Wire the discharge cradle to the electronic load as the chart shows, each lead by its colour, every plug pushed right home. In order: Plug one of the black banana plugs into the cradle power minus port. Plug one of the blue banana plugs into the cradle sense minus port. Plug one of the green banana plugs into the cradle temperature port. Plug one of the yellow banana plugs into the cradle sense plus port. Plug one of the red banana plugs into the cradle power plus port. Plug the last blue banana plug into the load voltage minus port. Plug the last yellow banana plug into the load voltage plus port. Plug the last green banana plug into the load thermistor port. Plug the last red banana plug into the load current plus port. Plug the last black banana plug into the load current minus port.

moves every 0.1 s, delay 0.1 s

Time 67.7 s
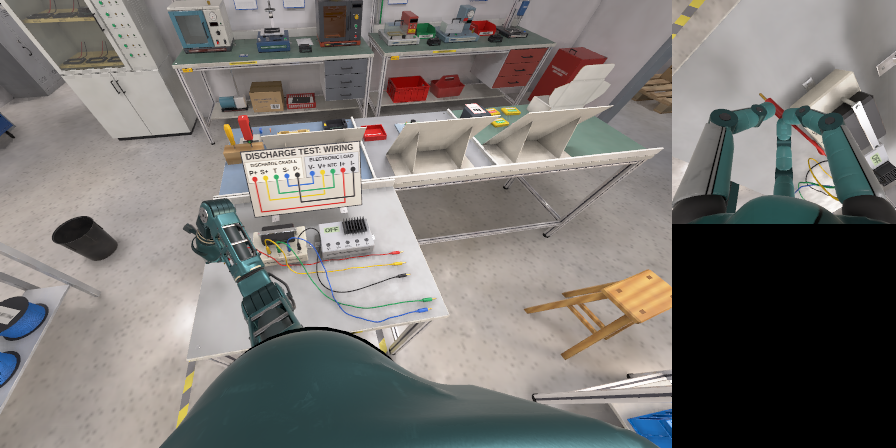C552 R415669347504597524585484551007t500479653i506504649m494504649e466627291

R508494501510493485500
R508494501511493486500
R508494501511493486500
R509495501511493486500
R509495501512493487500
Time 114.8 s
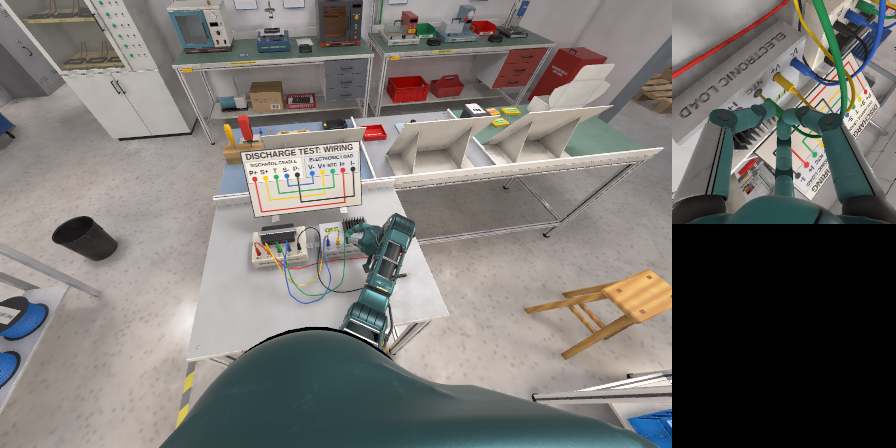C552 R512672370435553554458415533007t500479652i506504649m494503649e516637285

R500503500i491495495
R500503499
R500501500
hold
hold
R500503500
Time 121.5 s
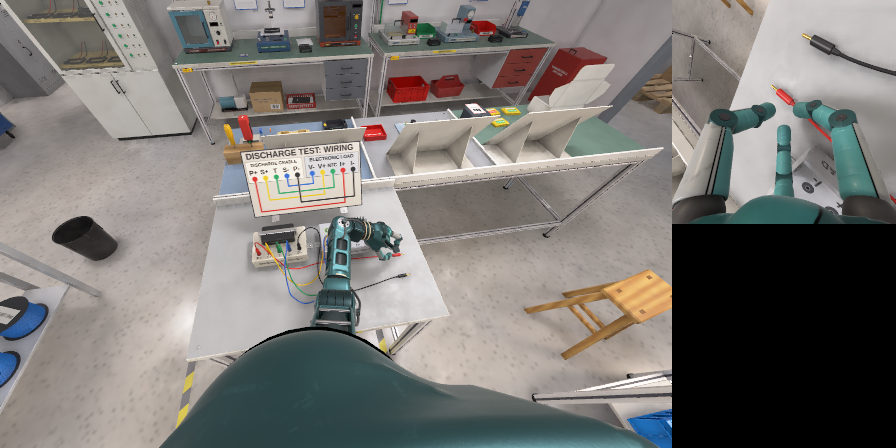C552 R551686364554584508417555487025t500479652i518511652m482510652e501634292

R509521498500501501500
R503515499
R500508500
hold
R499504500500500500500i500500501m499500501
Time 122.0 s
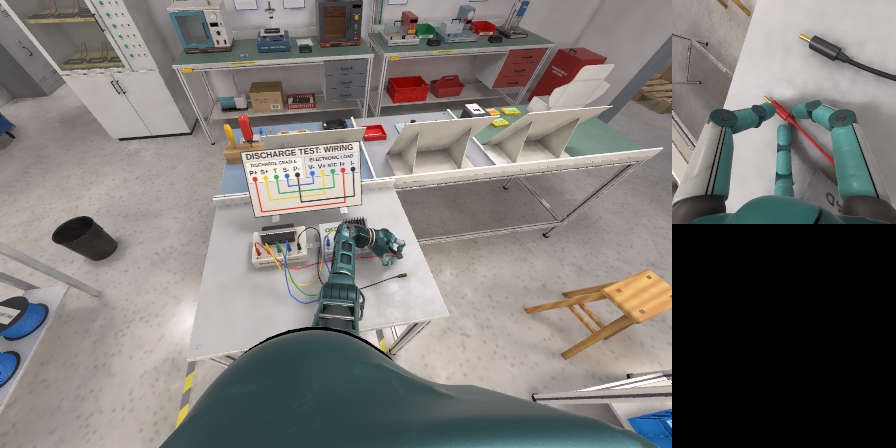C552 R554693364554584508417555488024t500479652i518510652m483510652e503632296

hold
hold
Ri493496501m507496501
Ri487493494m512493495
hold
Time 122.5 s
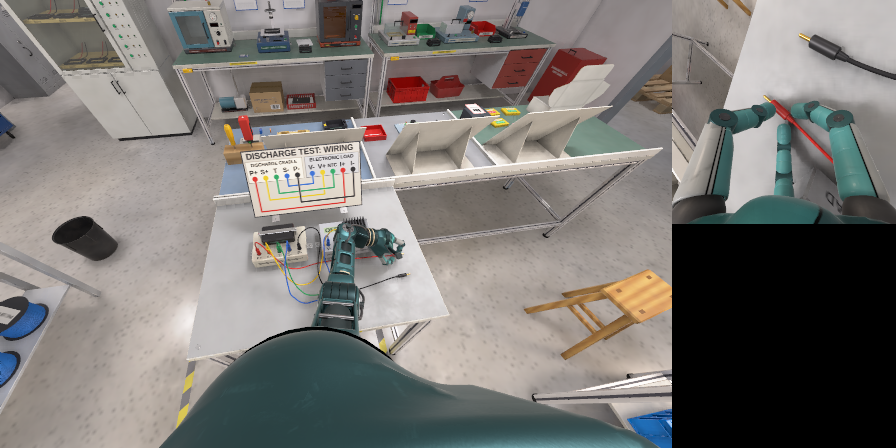C552 R554693364554584508417555488020t500480652i515508652m485508653e503631296

R501503499
Ri496497497m504498497
Ri494497496m505497497
Ri493496496m506496497
Ri492495495m507496496
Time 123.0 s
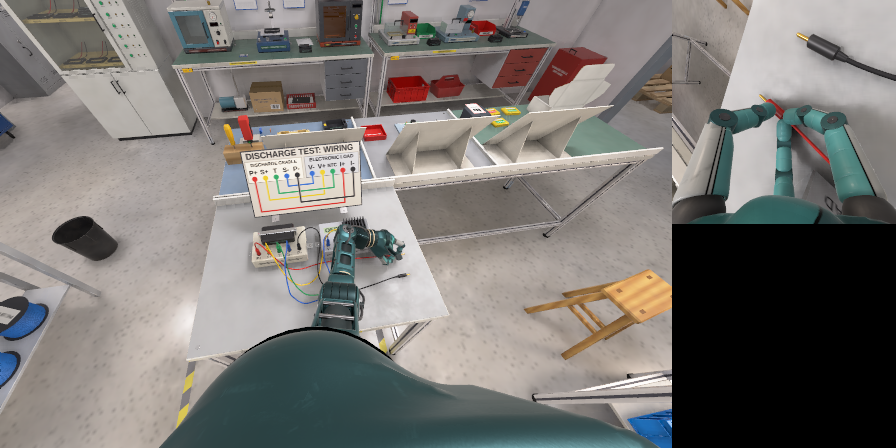C552 R554694364554584508417555488008t500480652i507504648m493504648e503631296

Ri491495495m508495496
hold
Ri491495494
hold
R500498500
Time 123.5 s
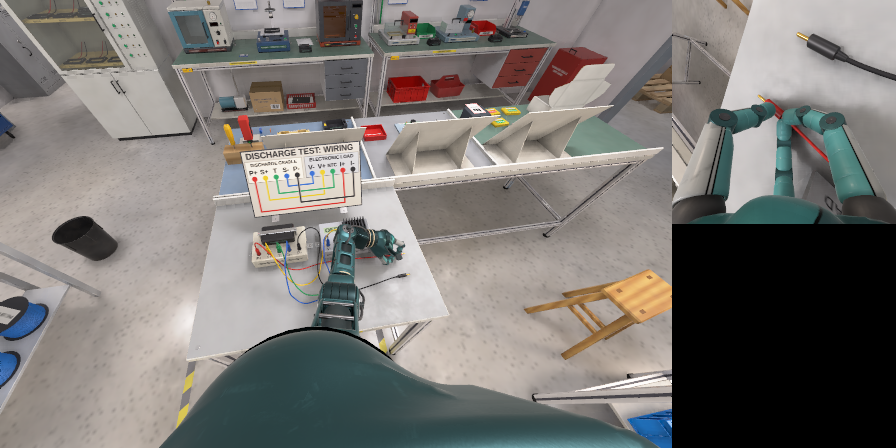C552 R554694364554584508417555488007t500479652i506504648m493504649e503631296

R500488501
R500477500500500501500
R498465500501502504500
R496458500502503507500
R494466501504505512500
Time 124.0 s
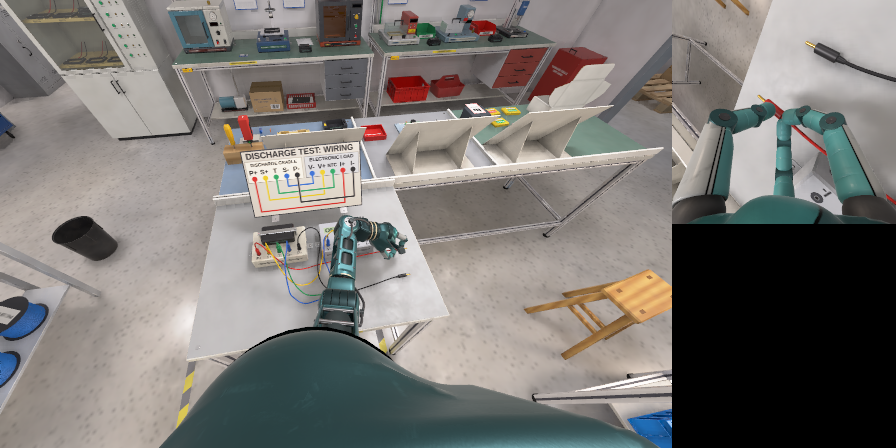C552 R553682364551586508415551490007t500479652i506504648m493504649e503634292

R493480500504507515500
R492488502504507516500
R491492502505507517500
R491493501505507517500
R492493500505507517500
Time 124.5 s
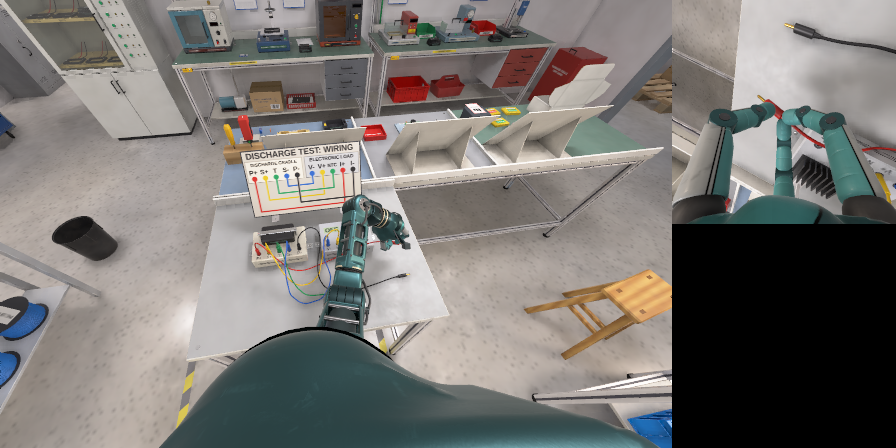C552 R547673364522597512403522506007t500479652i506503648m493504649e507632294

R492493501505507517500
R492494501505507516500
R492494501504507516500
R491494501505507517500
R491494501505507517500
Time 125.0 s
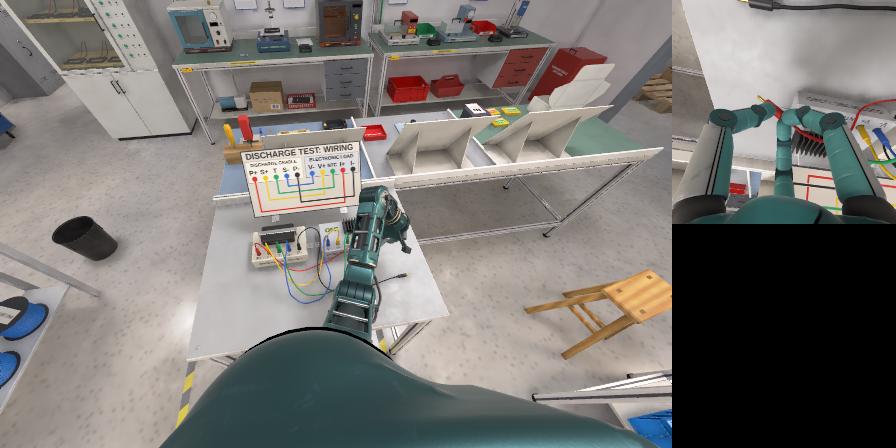C552 R542670365497598519402493518007t500479652i506503647m493504649e511630296

R491494501506507517500
R492494501507506516500
R492495500507506516500
R491494500507506516500
R491494500508506516500
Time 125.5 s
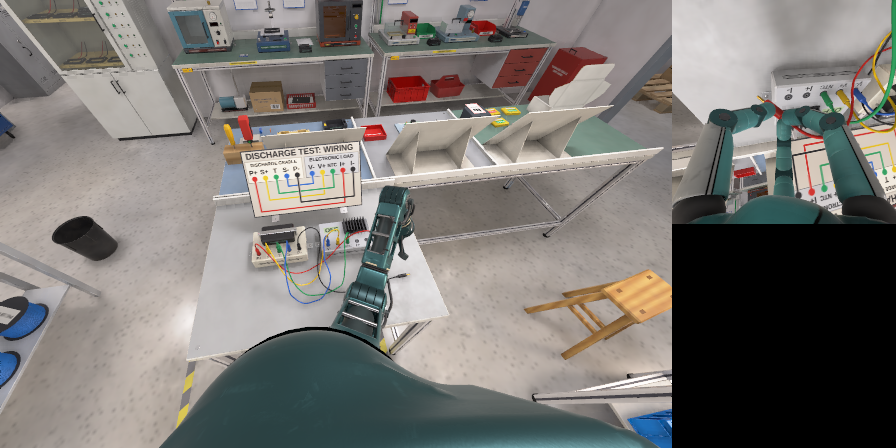C552 R537667366470590533412461527007t500479652i506503647m493504649e516630294

R491495500508507516500
R491495501507507516500
R491495501506506517500
R491496500506506517500
R491496500505507517500
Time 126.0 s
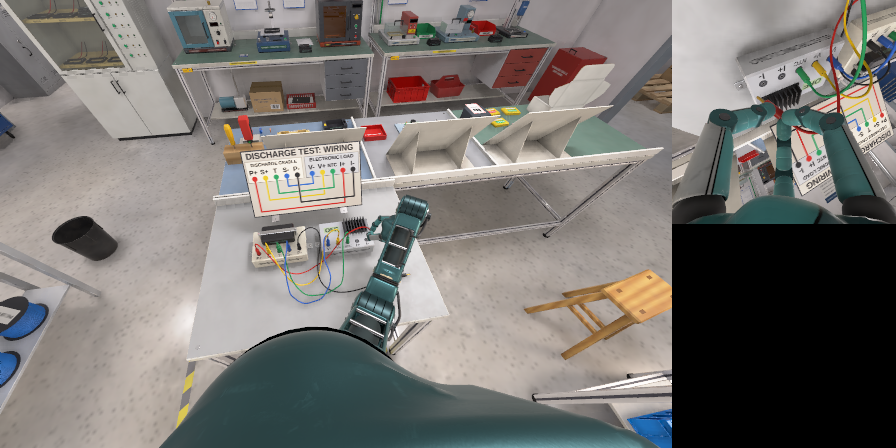C552 R531663367450572548432433530007t500479652i506503647m493504649e520633289

R490497502504507517500
R487505505502505516500
R484514508499503514500
R486517510498501509500
R490515509498500504500i491495494
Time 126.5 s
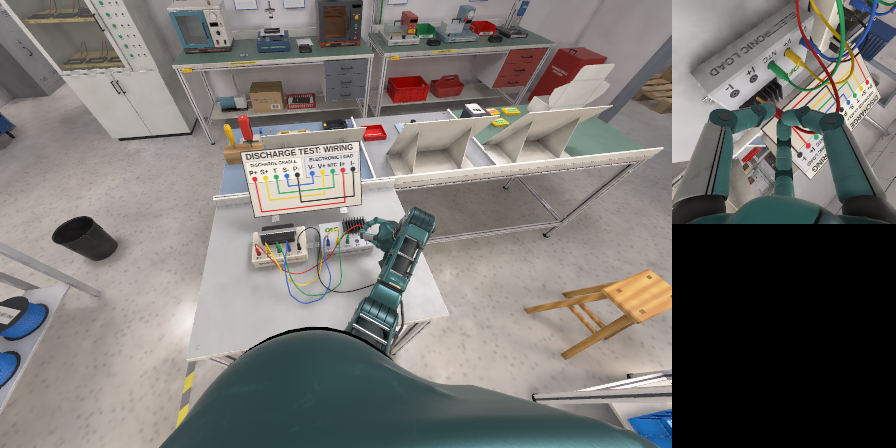C552 R524666370437554556457416533007t500479652i505503647m493504649e522634286

R494509505
Ri490494494
hold
Ri491495494
hold
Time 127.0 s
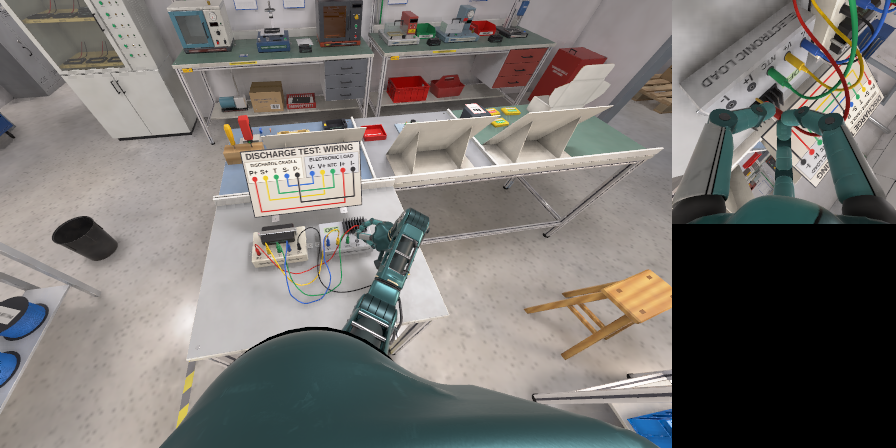C552 R522669371436554555458416534007t500479652i505503647m493504649e521633288

hold
R500502499498502502500
R500504499496503504500
R500504499496503504500
R500504499496503504500
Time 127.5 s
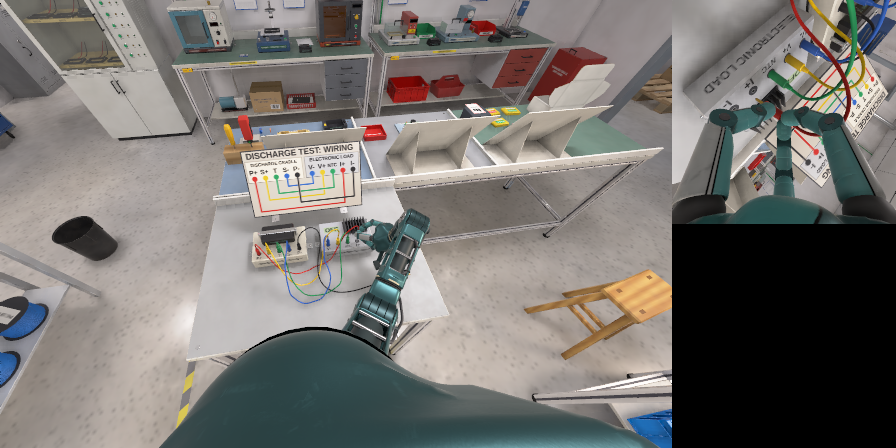C552 R522670371436554555462416538007t500479652i505503647m493504650e522633288

R500504498496504504500
R500504499497504504500
R499505501498502503500
R499505504
R499504503
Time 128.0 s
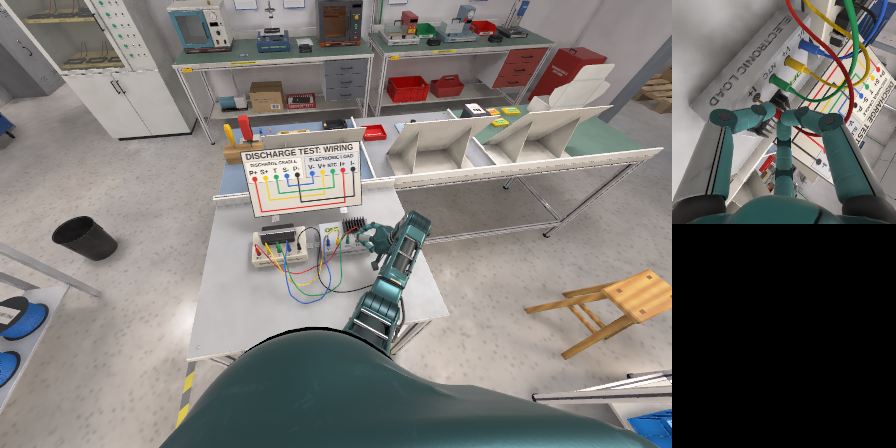C552 R521672371435552555470416545007t500479652i504503647m493504650e523632289

R500504500
hold
hold
hold
R500504500
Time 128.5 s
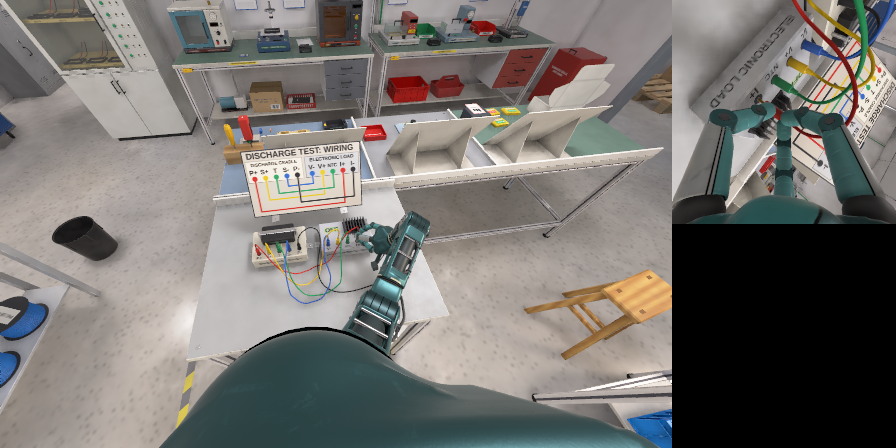C552 R521673372435552555470416545007t500479652i504502647m492504650e523632289

R500506500
R500508500
R500510500
R500511500
R500513500
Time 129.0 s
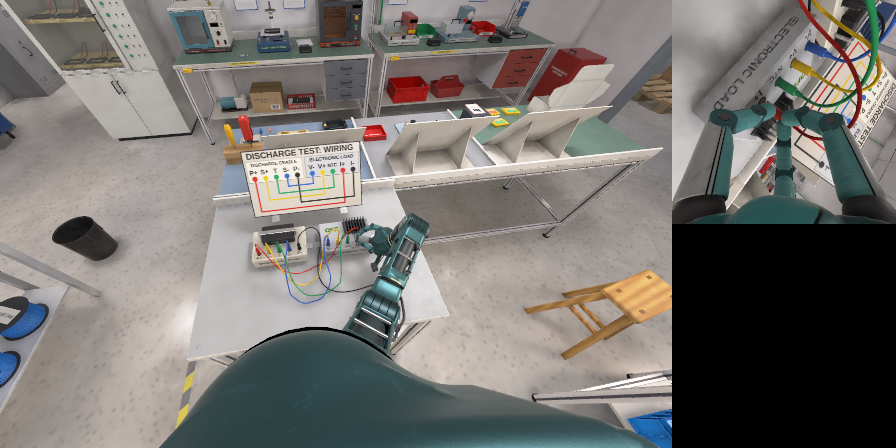C552 R521675372435552556470415544007t500480652i505503647m492505650e523632290

R500515500
R499516500
R499515500
Rm508496496
hold
hold
